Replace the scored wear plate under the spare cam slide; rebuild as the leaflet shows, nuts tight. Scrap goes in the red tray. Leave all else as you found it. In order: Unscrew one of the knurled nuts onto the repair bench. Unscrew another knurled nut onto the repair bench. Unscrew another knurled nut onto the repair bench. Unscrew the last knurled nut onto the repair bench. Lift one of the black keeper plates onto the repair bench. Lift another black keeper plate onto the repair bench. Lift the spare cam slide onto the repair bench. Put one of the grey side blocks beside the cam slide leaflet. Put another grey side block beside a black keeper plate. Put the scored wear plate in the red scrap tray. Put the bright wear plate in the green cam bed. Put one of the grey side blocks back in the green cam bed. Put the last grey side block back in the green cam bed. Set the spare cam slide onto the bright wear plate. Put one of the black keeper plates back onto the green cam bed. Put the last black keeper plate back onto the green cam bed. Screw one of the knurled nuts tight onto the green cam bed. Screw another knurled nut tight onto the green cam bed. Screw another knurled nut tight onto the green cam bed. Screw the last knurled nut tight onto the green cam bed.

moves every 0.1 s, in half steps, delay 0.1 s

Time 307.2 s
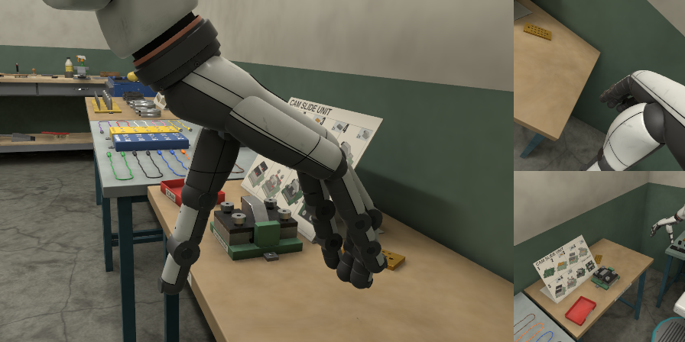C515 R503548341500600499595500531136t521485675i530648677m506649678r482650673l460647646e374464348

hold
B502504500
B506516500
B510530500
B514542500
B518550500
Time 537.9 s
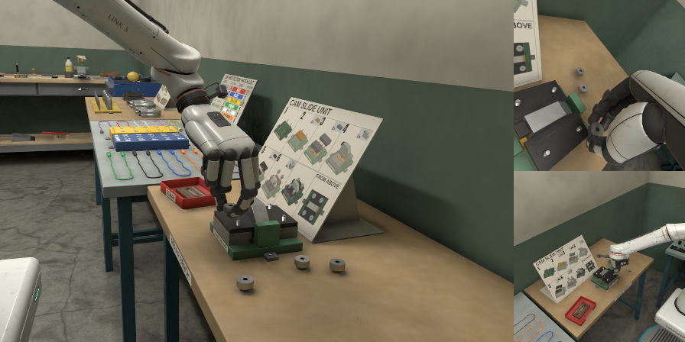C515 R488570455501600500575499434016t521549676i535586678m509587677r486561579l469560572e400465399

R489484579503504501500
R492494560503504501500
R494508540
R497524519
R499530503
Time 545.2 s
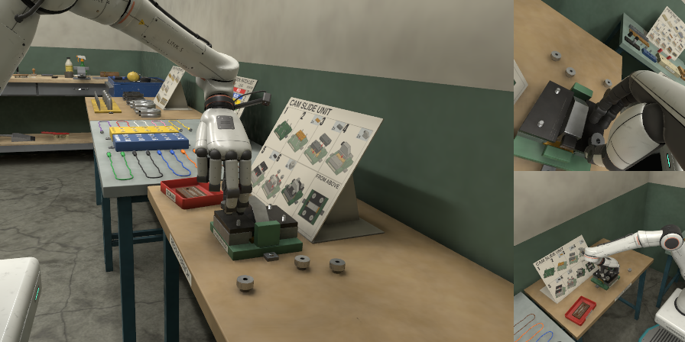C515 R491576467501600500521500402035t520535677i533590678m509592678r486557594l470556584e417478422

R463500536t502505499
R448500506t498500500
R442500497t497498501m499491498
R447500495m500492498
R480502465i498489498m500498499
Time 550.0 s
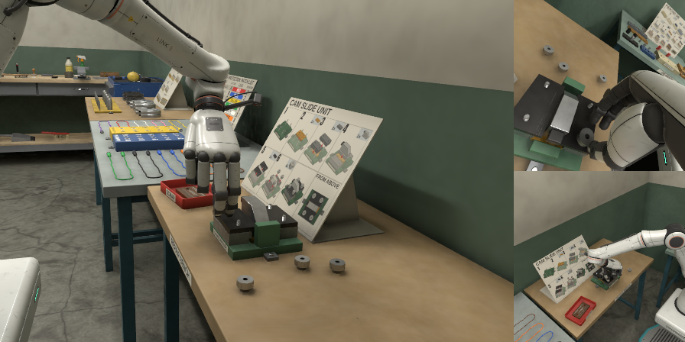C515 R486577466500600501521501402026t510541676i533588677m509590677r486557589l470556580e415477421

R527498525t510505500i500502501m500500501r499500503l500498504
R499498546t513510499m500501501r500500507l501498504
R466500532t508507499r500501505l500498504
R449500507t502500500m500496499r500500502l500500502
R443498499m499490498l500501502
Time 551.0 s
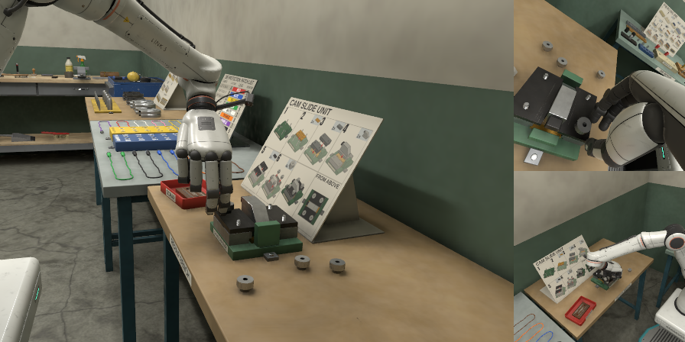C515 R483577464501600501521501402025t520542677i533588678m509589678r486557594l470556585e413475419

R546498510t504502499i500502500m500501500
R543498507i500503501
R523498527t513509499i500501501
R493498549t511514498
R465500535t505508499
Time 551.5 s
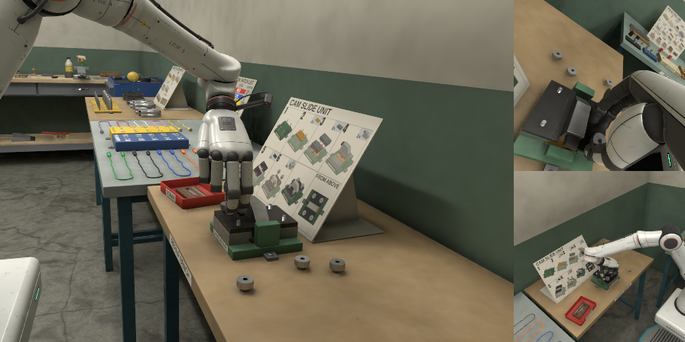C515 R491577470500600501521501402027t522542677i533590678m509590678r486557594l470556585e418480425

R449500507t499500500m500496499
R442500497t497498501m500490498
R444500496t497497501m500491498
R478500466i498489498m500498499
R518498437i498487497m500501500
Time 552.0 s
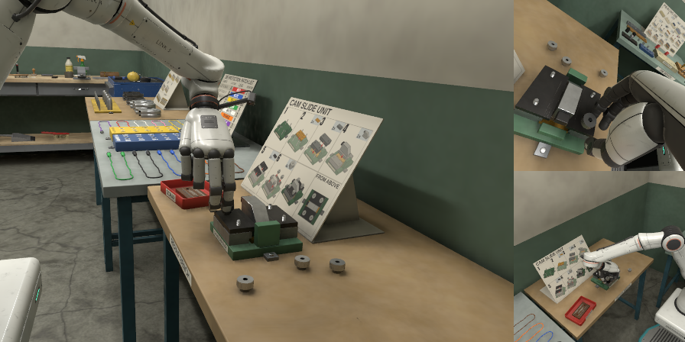C515 R480577472501600500521500402029t522544677i535599680m509589678r486557594l470556585e413477423

R540498456i499495498
R544498496i500501500
R546498510t503502499
R545498508t510503500
R523498527t512509499
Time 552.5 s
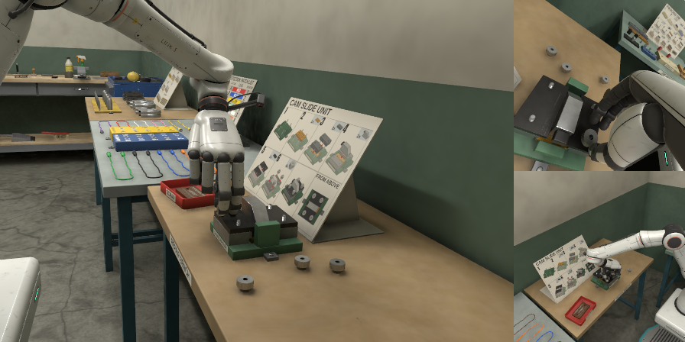C515 R489577467500600501522501402035t512533677i533589678m509589678r486557594l470556585e417478422

R492500547t511514498
R463500536t504508498
R449500507t499500500
R443498499t497498501m499490497
R446498496t497497501m499492497
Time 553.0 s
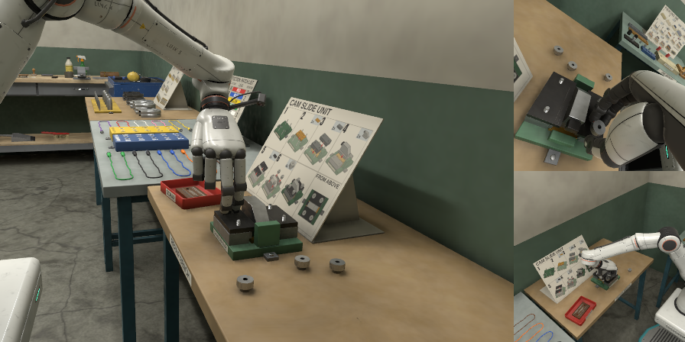C515 R485577472501600500521500402028t524545676i536597679m509592679r486557594l470556585e414478424

R477500467m500498499
R516500438i498488497m500501500
R540498456i499495499
R546498495i500499500
R546498510i500501501
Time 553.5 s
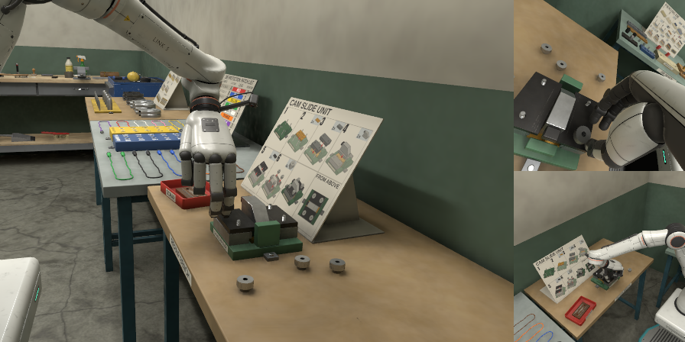C515 R485577465500600501521501402027t515540677i533588677m509589677r486557594l470556585e414476420

R542498506t510505500
R516496511t512508499i500501500
R487496521t515513499
R480498515t514514498
Rt509510498
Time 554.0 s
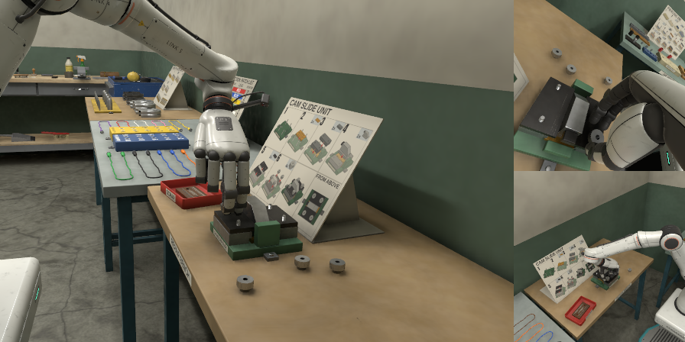C515 R488577469500600501521501402028t520540677i533589678m509589677r486557594l470556585e416478422

hold
Rt502505499
Rt498501500i500498501m500498501
Rt495498500i500496500m500496500
Rt495498500i500495500m500495500
Ri500494500m500495500
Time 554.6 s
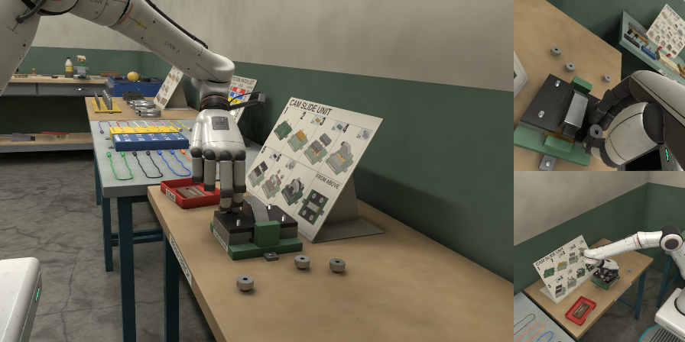C515 R487577469501600501521501402022t524543677i533587678m509587678r486557594l470556585e416478423

Ri500495500m500501500
Ri500494500
Rt500505499i500497499m500496499l500500499
Rt500512497i499494497m500492498r500501496l500500497
R497500499500506500500t501515496i498493497m500492497r500500496l501501496
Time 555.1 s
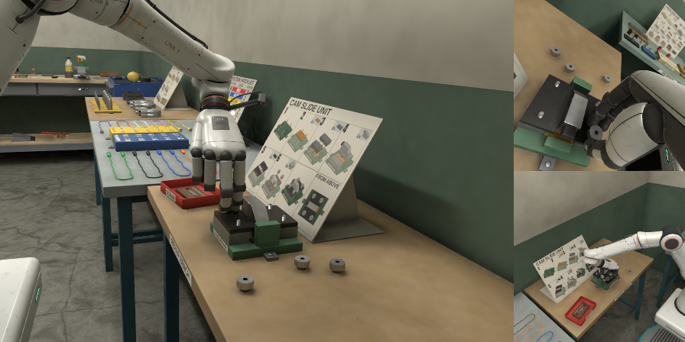C515 R487577469501600501521500402020t522543676i534582679m509586678r486557594l470556585e416478423

R497498499500534500500t501516496i498492497m500492497r500500496l502501496
R497498499500564500500r500500496l501501496
R499498498501578502500t502517495i498490496m499491496r500500496
R497498499503576501500t505519494i497489496m499489495r500501496l500501497
R497498499503548501500t507517495i498491497r500501496l500501497
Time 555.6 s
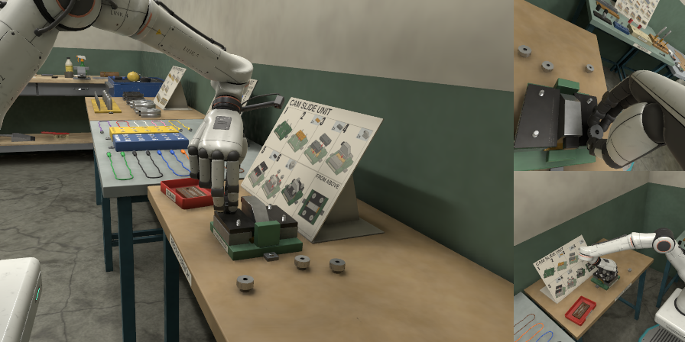C515 R488577469501600500481500402016t518546676i534581678m509585678r486557587l470557578e423484427

Rt509514496i498492497m500489495r500501496l500501497
R495498498501502502500t510517496i497491497m499488495r499501496l500501497
Rt510519494i497490496m499487494l500501497
Rt510521494i497489496m499487494r499502498l500501498
Rt508516496i498492497m500490496
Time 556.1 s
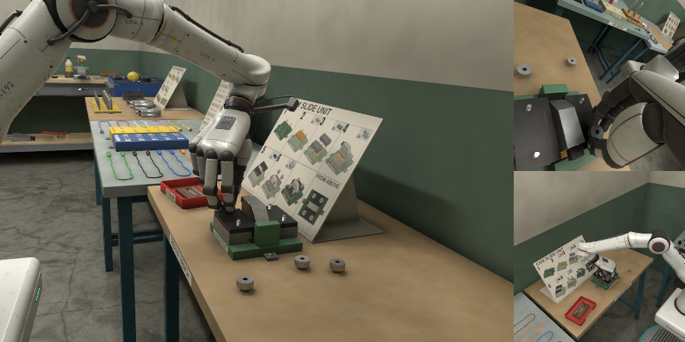C515 R488578469501600500461501408015t518546676i535581678m509585678r486559580l469559573e427487428

R496496500t503505499i499497499m500497499r500500501l500500501
Rt500499500i500501500m500501500r500499501
Rt500499500i500501500m500501500
R495494498t500498500i499502500m500501500
R497480497t500498500i499502500m500502500
R499464498t501494500i499506499m500506499r500499502l501499501
R499452498t502492500i500512499m500509499r500499506l501498505
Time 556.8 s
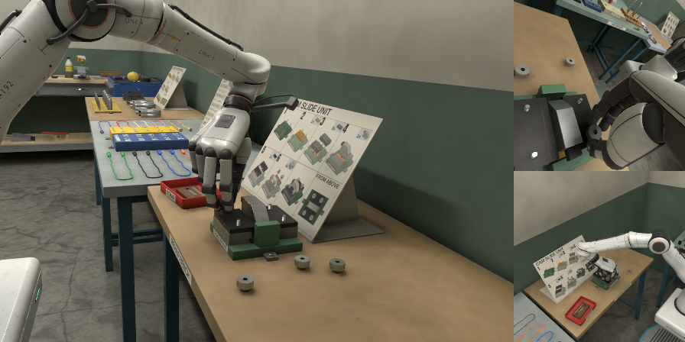C515 R487575469500600501461501408023t517543676i534586678m509588678r486559581l468559574e427486427

R500454496t503495501i499511500m500507500r500499505l500499505
R511470491500494500500i499505501l501498506
R523490483500486500500t502500500r500500503l501498505
R538500472500478500500i500499500l501498504
R551500462500470500500t501500500r500500503l501500503
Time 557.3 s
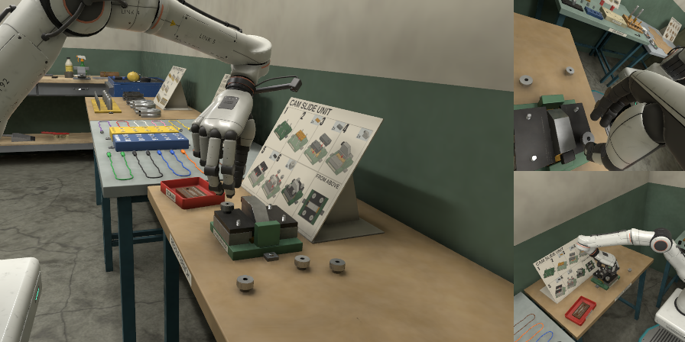C515 R490567468500600501465501406038t520537677i533596678m509596678r486557588l469556581e426485426

R559498456499466498500r500500503
R561496456499466498500r500500503
R562496457499464498500r500500503
R564498457499464498500
R557498460499468498500
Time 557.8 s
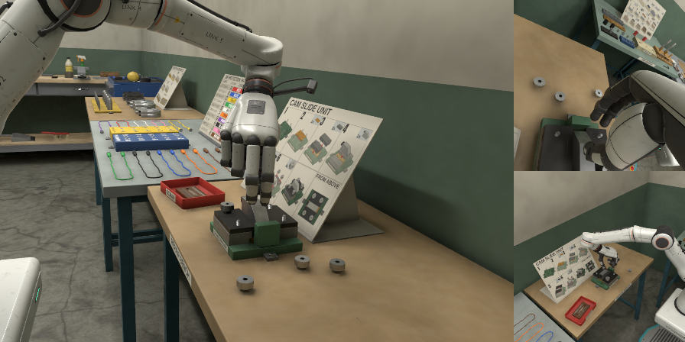C515 R507567456499600501499501400038t521537677i534596678m509596678r486557593l470556584e428483421

R553502461501470497500
R549512463501470497500
R551522462499470498500
R557530460498468496500
R560534458500466496500
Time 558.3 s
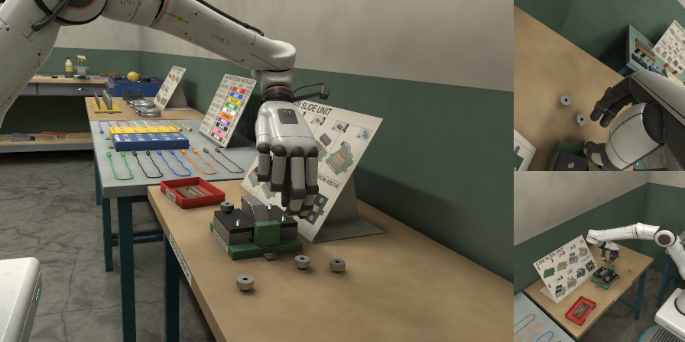C515 R521570447498600500525500403038t521537677i534596678m509596678r486557594l470556584e429481417

R561534456501464497500
R559530456501466497500
R555528461501470497500
R545526469500474496500
R526528480500484496500
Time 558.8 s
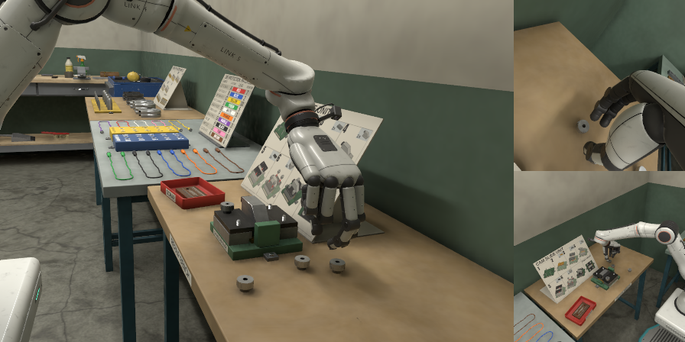C515 R537580437498600499554501416038t521537677i534596678m509596678r486557594l470556584e432481411

R509528492
R501518497501498497500
R499506498
hold
hold
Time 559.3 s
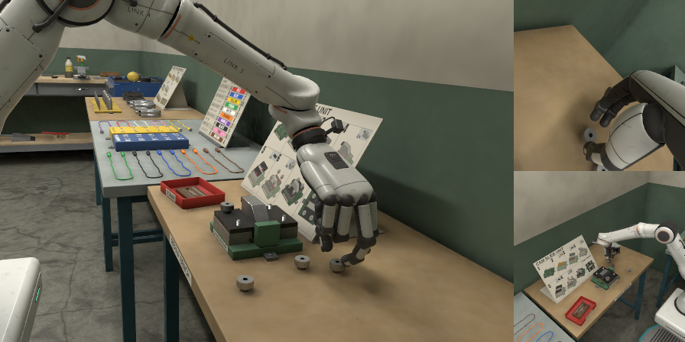C515 R541585434500600500560500420038t521537677i534596678m509596678r486557594l470556584e434482410

hold
hold
hold
R497498499
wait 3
R497510499
R496520502
R496526502
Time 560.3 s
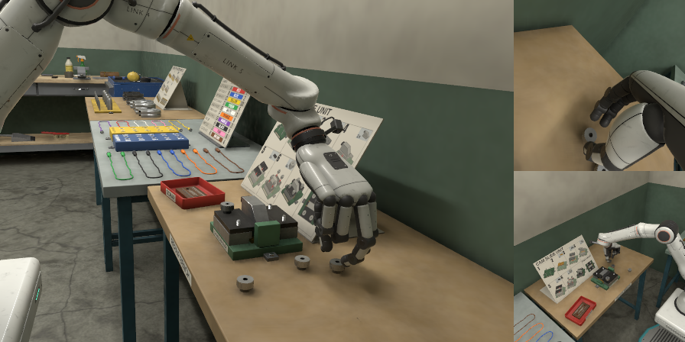C515 R541586434500600500560500420038t521537677i534596678m509596678r486557594l470556584e434482411

R497524499
R498514496
hold
R499498498
hold
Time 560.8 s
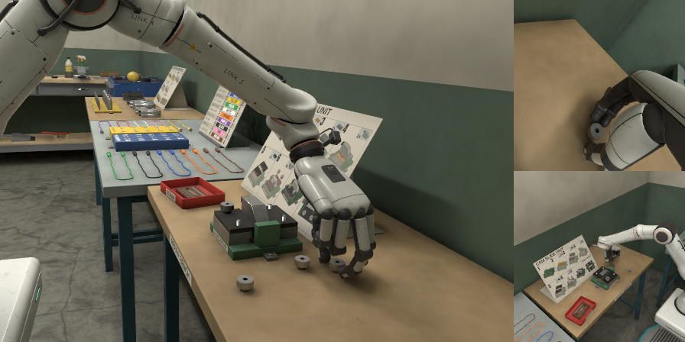C515 R541591434500600500560500420038t521537677i534596678m509596678r486557594l470556584e435483411

Rt500503500i500497500m500497500
Rt500505500i500495500m500495500
Rt500505500i500495500m500495500
Rt500504500i500495500m500495500
Rt500504500i500495500m500495500
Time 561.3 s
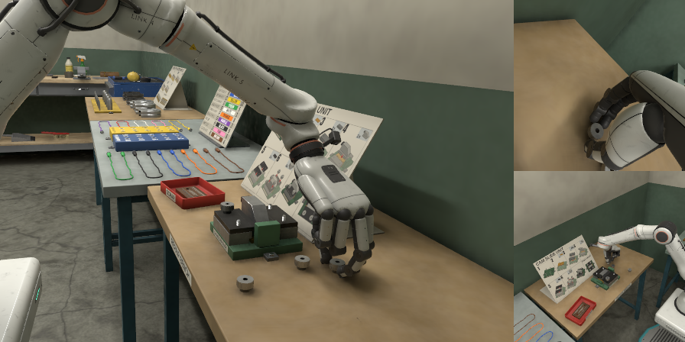C515 R541591435500600500560500420028t521542677i534591678m509591678r486557594l470556584e435483412

Rt500504500i500495500m500495500
Rt500504500i500495500m500495500
Rt500499500i500498500m500500499
Rt500506498i499497499m500497498r500500499l500500499
Rt501514496i499495498m500494497r500500496l500500496
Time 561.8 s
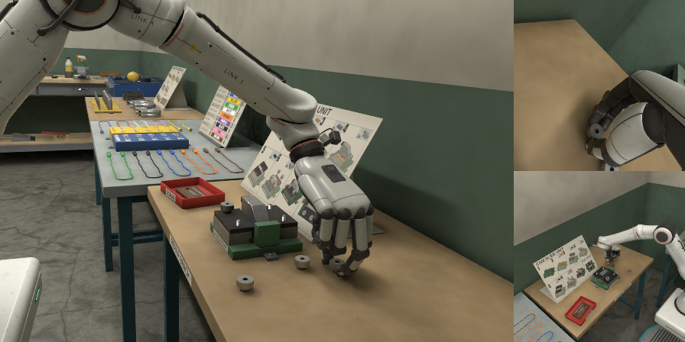C515 R541591435500600500560500420021t521543677i534585678m509587678r486557594l470556584e435483411

Rl501501496
R499492498t501512497r500500496l501501496
R499486498i499495498r500500496l501501497
R499480498r500501496l501501497
R497478499r500501496l500501497
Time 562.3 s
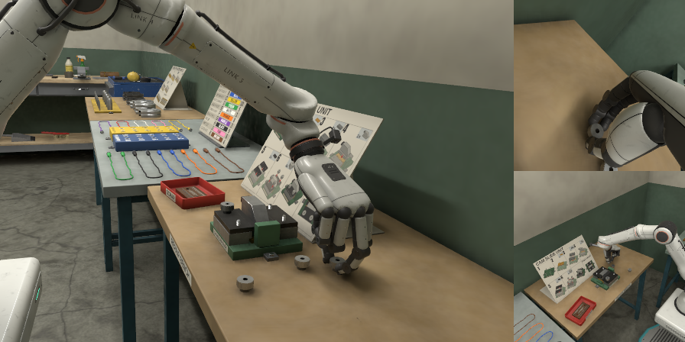C515 R541590435500600500560500420019t521546676i534585678m509587678r486557588l470557579e435483411

R499484498
R499492498r500501496l500501497
hold
Rr499501497l500501497
R496496502500498500500
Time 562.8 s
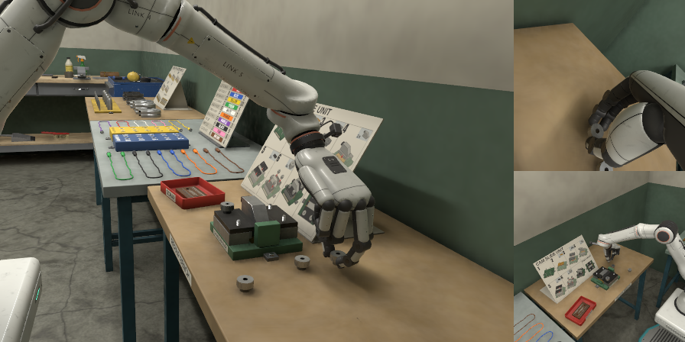C515 R541587435500600500560500420019t521546676i534585678m509586678r486559582l469559574e434482411

R487490510500490500500r499502498
R479480522500478500500
R471472533502470499500t502512497m499493498r500502499
R466470537502466499500t502514496i499494498
R465470535500464500500t502516495i499493498m499492497
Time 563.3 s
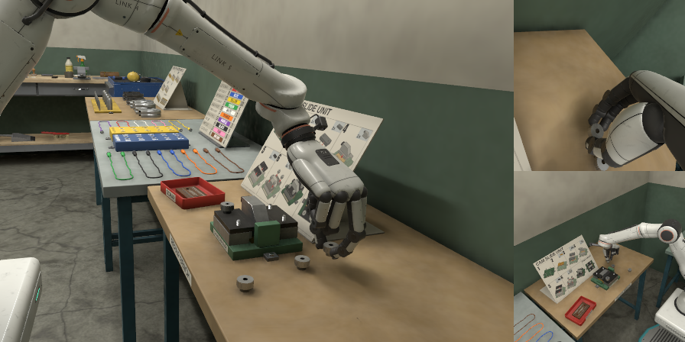C515 R536583440500600500574500432018t522546676i534585678m509586678r486561580l469559572e426476409

R466470537502464499500t502517495
R466468537502464499500i499492498
R465468535502466499500
R466468537502464499500
R466470537503464501500
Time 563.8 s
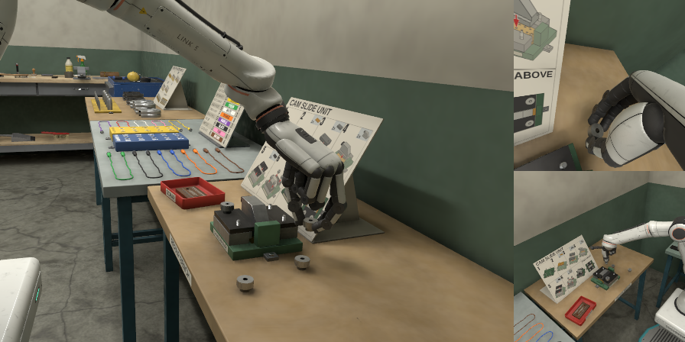C515 R528576450501600499591499458018t522547676i534585678m508586678r486561580l469559572e417471405

R466468537503464501500
R466468537502466499500
R469478533502470499500
R475492527503474501500
R484514514503484501500
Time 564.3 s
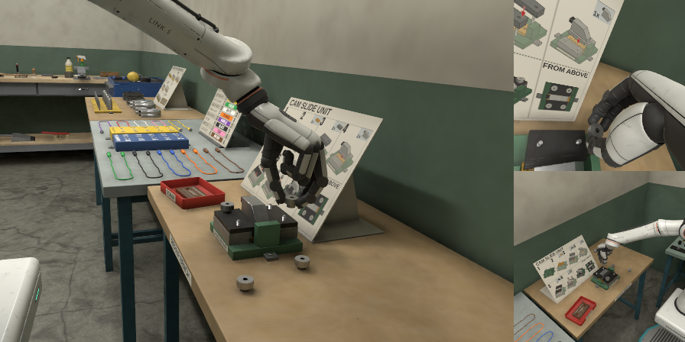C515 R519569461502600500599498489017t522547676i534585678m508586678r486561580l469559572e408467400

R495528502
R497522499
R499506498
hold
hold
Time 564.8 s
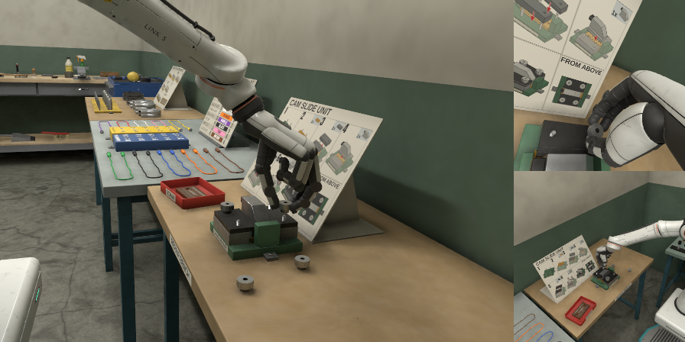C515 R517573463501600501600499496017t522547676i534585678m508586678r486561580l469559572e408467400

hold
R498500495
R497500493498498501500
R497500493
R498502496
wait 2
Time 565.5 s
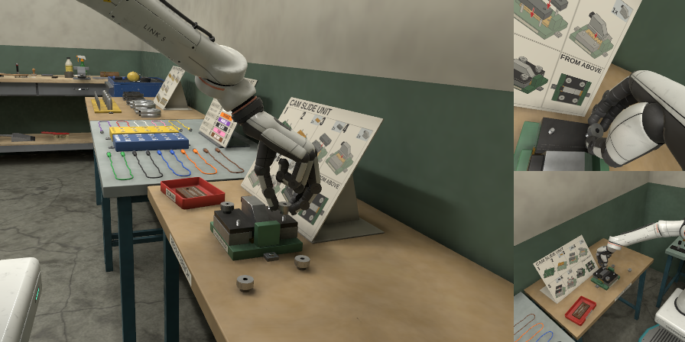C515 R517574462501600500600499497017t522547676i534585678m508586678r486561580l469559572e408467400

hold
R499502498
R499506498
R499510498
R499508498
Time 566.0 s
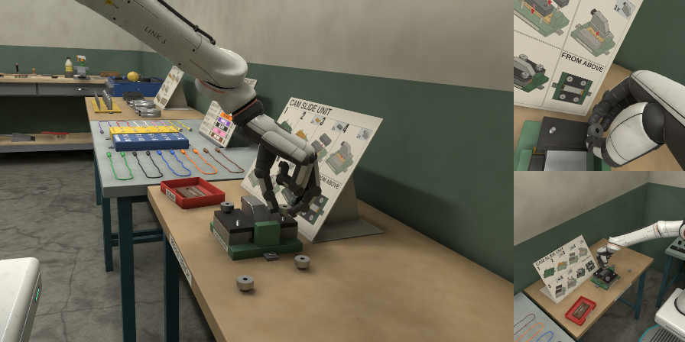C515 R517575462501600500600499497017t522547676i534585678m508586678r486561580l469559572e408467400

R499504498
hold
hold
R498498496501540502500
R498498496501580502500
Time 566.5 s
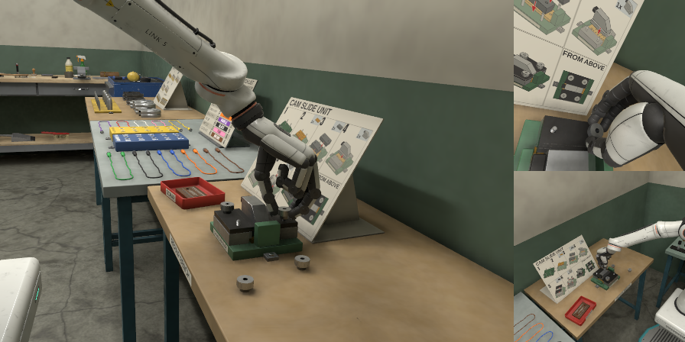C515 R517576462500600501599500486017t522547676i535585678m508585677r486561580l469559572e410468402

R499500498500594500500t501515496i497491497
R499498498498594501500
R499498498496594502500
R499500498496594502500
R498498496499594503500
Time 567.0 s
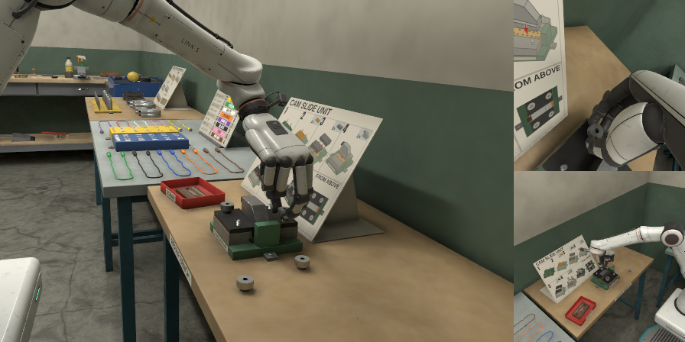C515 R517577462502600501551500414017t521546676i534584678m508584677r486561580l469559572e424480419

R498498496499594503500
R498500496499570503500
R497500497501532502500
hold
hold
